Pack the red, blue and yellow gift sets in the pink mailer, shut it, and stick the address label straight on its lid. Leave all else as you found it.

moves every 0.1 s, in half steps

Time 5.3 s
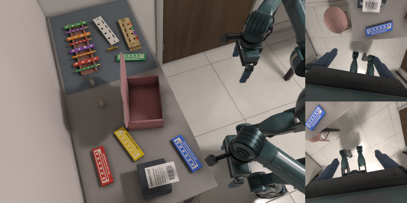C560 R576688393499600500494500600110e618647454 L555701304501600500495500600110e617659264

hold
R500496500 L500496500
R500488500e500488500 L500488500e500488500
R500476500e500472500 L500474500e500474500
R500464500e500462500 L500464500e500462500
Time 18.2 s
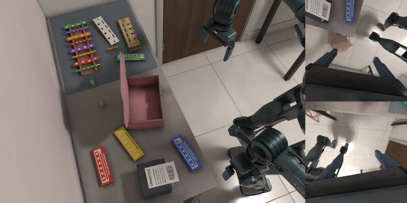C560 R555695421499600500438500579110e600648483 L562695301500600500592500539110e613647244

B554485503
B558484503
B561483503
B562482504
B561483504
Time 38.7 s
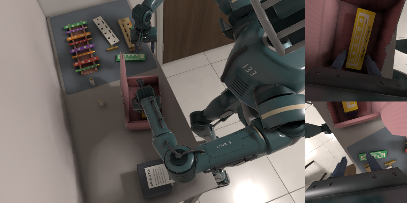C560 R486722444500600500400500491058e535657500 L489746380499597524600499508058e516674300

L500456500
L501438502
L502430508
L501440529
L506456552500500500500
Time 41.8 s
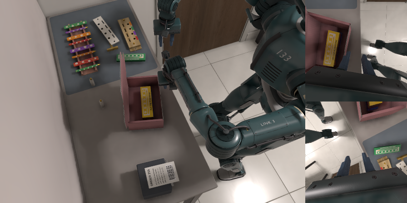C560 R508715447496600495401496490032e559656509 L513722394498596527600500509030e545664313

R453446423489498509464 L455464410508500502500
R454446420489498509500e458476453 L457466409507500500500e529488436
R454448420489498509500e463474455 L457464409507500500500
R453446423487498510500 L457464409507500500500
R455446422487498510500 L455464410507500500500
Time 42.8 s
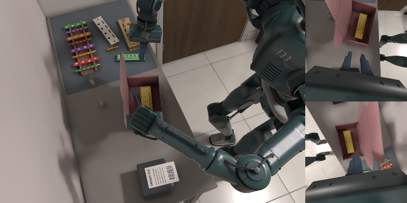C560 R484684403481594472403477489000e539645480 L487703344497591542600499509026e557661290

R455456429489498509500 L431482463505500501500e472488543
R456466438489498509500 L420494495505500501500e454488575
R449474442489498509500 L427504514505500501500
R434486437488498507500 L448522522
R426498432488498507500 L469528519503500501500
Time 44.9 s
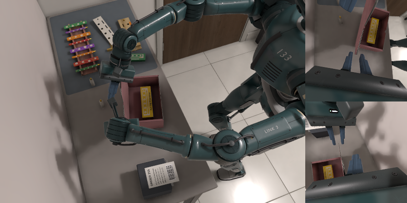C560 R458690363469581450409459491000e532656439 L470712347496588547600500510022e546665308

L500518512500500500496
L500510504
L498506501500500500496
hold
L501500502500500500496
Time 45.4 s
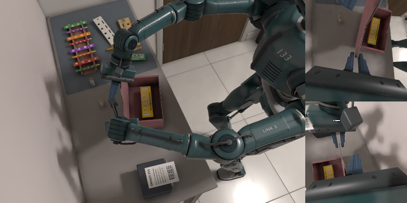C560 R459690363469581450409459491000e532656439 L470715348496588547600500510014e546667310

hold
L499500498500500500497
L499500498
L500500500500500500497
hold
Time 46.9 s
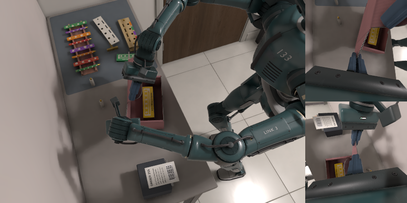C560 R477695364467579449410457492000e532654458 L470715349495588547600502507004e547667308

R514568503e499524505 L495500496500494496505
R499564503e498520492
R484556500 L496500498501496497505e498492504
R476548498 Le499492503
R474536499e495524477
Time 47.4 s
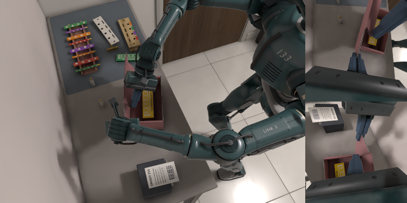C560 R476707364468580449409459491000e532659457 L470715348495588547599500510002e546666309

R484524500e499524487 Le500498500
R496508500
R513482502
R528462504 L503500501
R517438501
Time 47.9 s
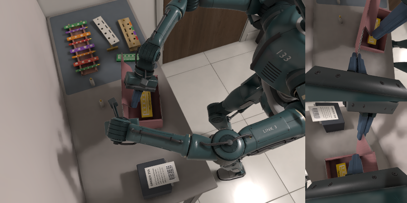C560 R477708364469581450409460491000e532659458 L469715348495588547599500511002e546666309

R496428505500500500526
R473442533501500497500
R462466565500500496500e504490530
R466484586501500490500e506498541
R477494593502500485500e507506543
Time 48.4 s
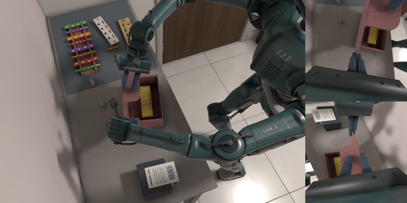C560 R472693377472582450407463491026e533654464 L470715348495588547600500510002e546666309

R482500595501500483500e511506545
R484502596501500483500e510506540
R484500596501500483500e507504531
R485502595501500483500
R485502595501500483500
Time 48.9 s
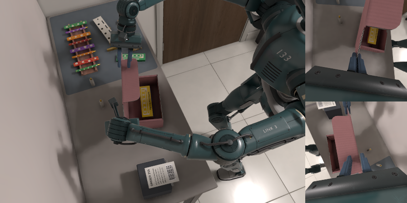C560 R467693401485586451403477491026e535656474 L470715348495588547599500510002e546666309

R484500596502500480500
R482500595503500482500
R485502591501500483500
R486518581502500485500
R487534564503500486500
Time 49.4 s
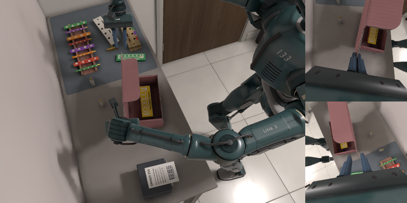C560 R462695429501588452401496490026e534658472 L470715348495588547599500510002e546666309

R495546526502500492500
R500546496501500497500
R499528491
R500510496
hold
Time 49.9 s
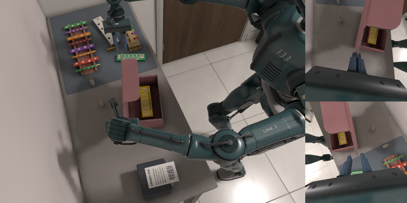C560 R462704432505588453400500490026e533661469 L470715348495588547600500510002e546666309

hold
R498516492500500500496
R495532484
R496538481501500502500
R499536482e500512500
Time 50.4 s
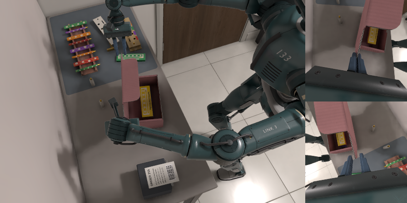C560 R461709429504588453401499490022e533664467 L470715348495588547600500510002e546666309

R501528486e499506498
R501520490500500500496
R501510495
R501504497500500500496
hold
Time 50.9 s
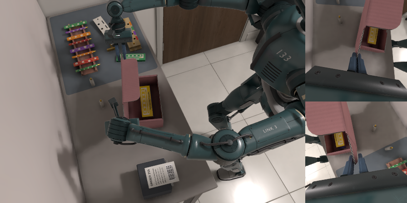C560 R461714427504588454400499490014e533666467 L470715348495588547600500510002e546666309

R500500500500500500496
R500500500
R500500500500500500497
hold
R500500500500500500497
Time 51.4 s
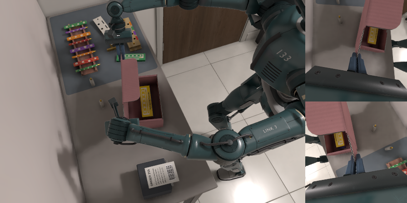C560 R461714426504588454400499490004e533666466 L470715348495588547599500510002e546666309

hold
R504500500500508500500 L504500500500492500500
R507500500500518500500 L508500502500482500500
R512500500500526500500 L513500502500474500500
R516502500500530500505 L514500503500470500500
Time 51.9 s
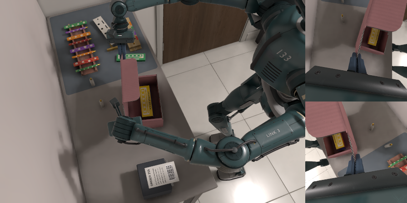C560 R462714427498588453400499502002e535666475 L471715349489588546598500522002e549666302

R516502500500532500500 L515500505500468500500
R515502498499532498500 L515500505500466500500
R516502495499534498500 L513500506500466500500
R516502495500534500500e516486535 L513500506500468500500
R515502493500532500500 L512500509500468500500
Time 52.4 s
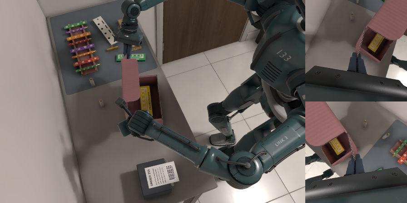C560 R467714426483588456406498533002e541664489 L475715350475588540586501551002e555665292

R515502493500532500500 L512500509501466502500
R516502492500532500500 L512500509501466502500
R515502491498532501500 L513500511501468502500e506480491
R514502492498532501500 L512500512501468502500e502480496
R513502490498532501500 L512500512501466502500
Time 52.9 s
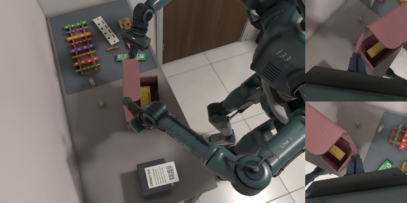C560 R471714424468587462421497561002e545661494 L479715353462587531566502575002e558661288

R514504489499534503500 L512502512502466503500
R514504489499534503500 L512502512502468503500
R513504490498532504500 L510502513500468504500
R513506490498532504500e498490497 L509502515501466506500
R513506490499532505500e496488493 L511504514501466506500
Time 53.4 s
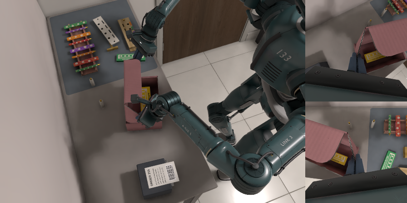C560 R474715421455585471441496581002e545659495 L482715356451585519542504591002e557660289

R513506487497532507500e495492491 L511506514501468506500
R513508487497534507500 L510506513502468508500
R511508487495534508500 L508506514505466509500
R511508487495532508500 L509506515503466510500
R512510488495532510500 L509508515504468511500e483502526
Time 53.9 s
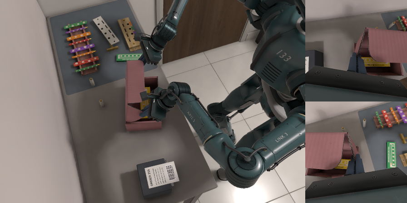C560 R478716417441579485472497596002e543659492 L485717361440580503508503600002e554661294

R512510488493532511500 L509508515506468513500
R512512488493530511500 L508508514507470515500
R515518493494520520500 L512516509502480522500
R519526500495506531500 L518522503498492532500
R519530505497500534500e508538509 L522526501496498535500
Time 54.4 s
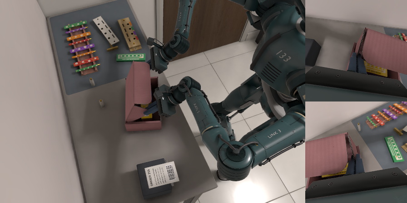C560 R482720415425565493492501600002e542665489 L488721364425566491488499599002e551666299

R519530505497502534500e505540504 L517528501496500535500
R516532504496502533500e504544500 L514528501497500534500
R514534503496500533500 L513530499497498534500
R512536504495500534500 L510530501497498534500
R511534503495500531500 L510528501496498533500
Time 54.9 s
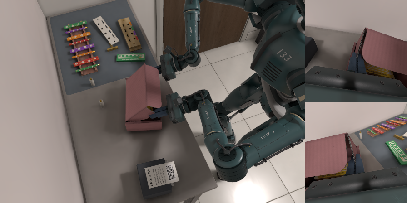C560 R486728415407535492492501600002e543679489 L493728364407536490488498599002e551678302

R508524502499500517500 L504518500497498518500
R504512502499500503500
hold
hold
R500500500500500500500
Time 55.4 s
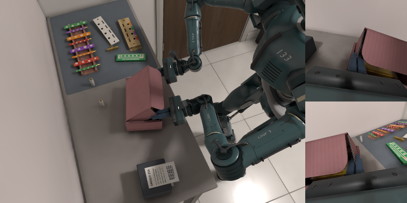C560 R487730415404526492492502600002e544683488 L494731364404527490489498599002e551682303

L497500499500498500500
hold
hold
R500500500500500500512 L499500498
hold
hold
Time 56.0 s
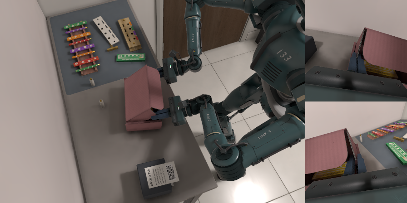C560 R487730415404527492492501600014e543683488 L494731364405528489488498599002e551682303

L501500502500500500500
R501500502 L500500500
R518498503499498498500
R538494505
R553490515501498497500e512496521
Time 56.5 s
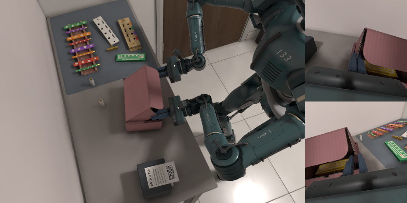C560 R493729416404528491491502600014e545683490 L494731364405528489488498599002e551682303

R558486523502494496500e518484534
R542484538505488492500
R520486549508484486500
R497472537509478480500
R479450512511474479500
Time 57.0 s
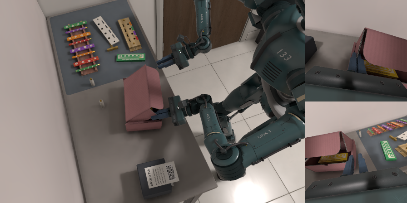C560 R499723426411540479476497597014e554673505 L494731364405528489488498599002e551682303

R471436499513472478500e526418531
R470434497512472477496e522414522 Le500498500
R469442488512472477500
R468454475512472477496
R466470451512472477497
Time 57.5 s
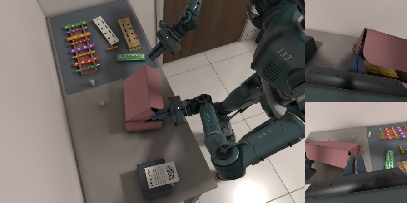C560 R491707422429560463450494586005e558651508 L494731364405528489488498599002e551681303

R464488428512472477500
R463496420513472478497e445448416
R465500418513474478500e448464414
R473504425511476479500e453482419
R482512431509476480500e459498429
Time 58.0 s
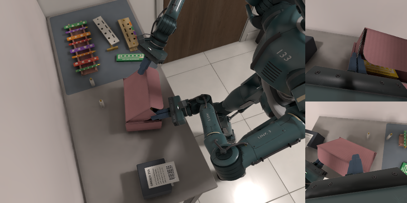C560 R482706400453577456429497570000e544639487 L494731364405528489488498599002e551682303

R498526447507482484500
R513534464504488491500
R515532479504492495500
R511524484502494496500
R512520488
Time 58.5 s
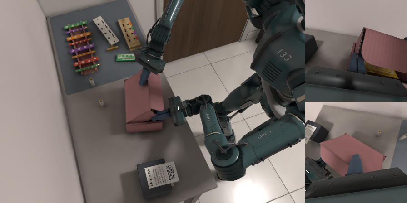C560 R483712392463581455423500564000e539642478 L494732363405529488487498599002e551682303

hold
hold
hold
L499492505498502501512
hold
hold
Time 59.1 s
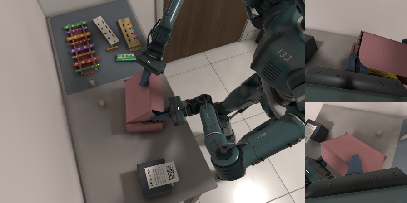C560 R484713392463582455423500563000e539643478 L494731364405528488487498599013e551682303

hold
L507498503
L525492503
L545488501500502500500
R501504502 L558484495500504500500e507496484
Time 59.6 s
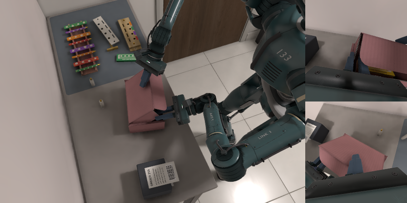C560 R484714391463582455422500563000e539643478 L499729364405528489488498599014e552682302

L558484484499508498500e511486472
L540490466499512494500e525476445
L521480457498518489500e536454429
L502446473497524488500e538424428
L493426504497526488486e528418450
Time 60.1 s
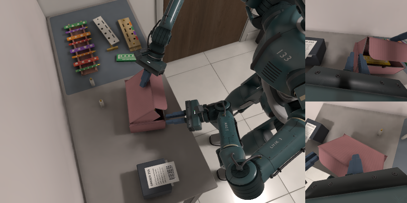C560 R484714391463582455422500563000e539643478 L508721357406535503503500600014e559671287

L487432541498524489500e503436489
L484456570499520491500e477458528
L483480592499514494500e453480561
L484498601498508497500e445504583
L481508600501506497500e450514587
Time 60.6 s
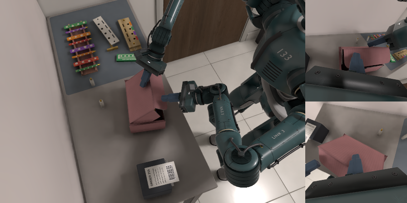C560 R484714391463582455423500563000e539643478 L504711377411541517519500598000e552662297

L479516581501504497500e464516576
L485528542e482520544
R502502499 L492536510e495524515
R504506500 L492538498e499522503
R507508500 L493540497e501526502
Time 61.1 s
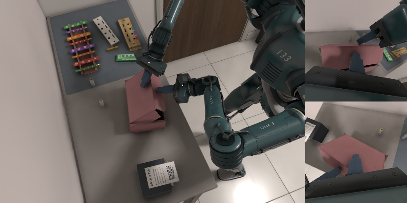C560 R485715391464582455423500563000e539643478 L500719388411542519521500598000e547667308

R513514502 L496544498e501526502
R517522501 L502546499e500526504
R519526500 L502544499e500524507
R520528502 L503538501
R517528501 L503528501
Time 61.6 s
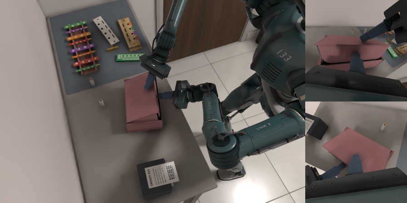C560 R489720392463582455423500563000e539644478 L501730388412542519521500598000e547674309

R514528501e497504495 L503516501
R513524502 L504506500
R510520501 L504500500
hold
R500506500
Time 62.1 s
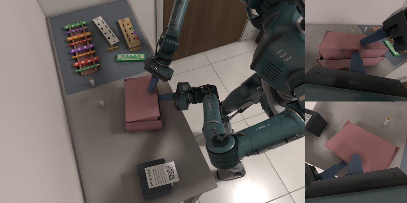C560 R492725392463582455423500563000e538646478 L502732388411542519521500598000e547676310

hold
hold
R503512501 L516492495490502499540
R505522501 L532484488482506497540
R507528500 L533478473474508495540e499458491
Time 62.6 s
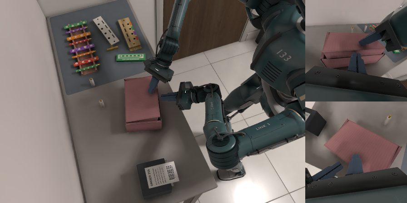C560 R492728392464582455423500563000e538647478 L506730387412545518523506597007e547674309

R505530501e495526503 L527474456467508496540e500446481
R504530500e496540509 L519472442465508496534e506438471
R503530501 L510472435465508496500e515438467
R501528502 L508476432464508498500e519444463
R500524500 L509484429464508498500
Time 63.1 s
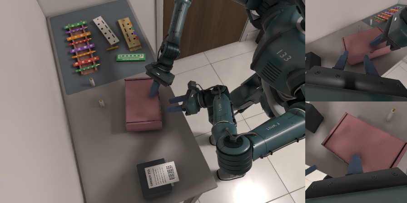C560 R493734392463581455422500563000e537654479 L511723371415552509532536588050e550658301

R501526502 L510496428464508498500e527478456
L512508427465508500500e533512447
L511512426466508502500e539526441
L511512426464508503500e542524442
L514512426463508501500e547528446
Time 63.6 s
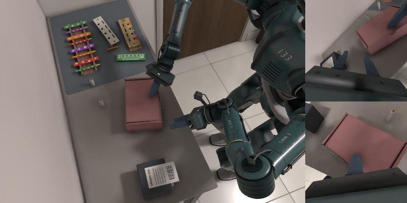C560 R493734392462581454422499563000e537655479 L515724351415553498538563568050e560659286

L514512426463508501500e553530445
L512512427466508502500e555526448
Re495512491 L512512427466508502500e561526449
L512512427464508503500e567526452
L514512426464508503500e574526456
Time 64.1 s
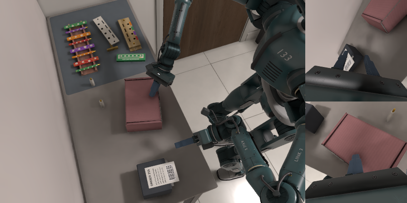C560 R493734392462581454422500563000e537655479 L520727330414549487541583539050e577666271

L515512428463508501500e579524457
L513510429466506502500e577520465
L509510441472506500500e564512475
L506508456479506501500e552508482
L503504477488502500500e525504492
